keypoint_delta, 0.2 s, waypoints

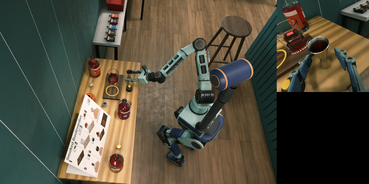R 40 1440 1079, -74 53 40, 47 -1 88, 73. Base. Camera 2330, 6 84 54, 100 -7 0

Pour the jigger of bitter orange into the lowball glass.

R501499500519500536481500466 B500500500
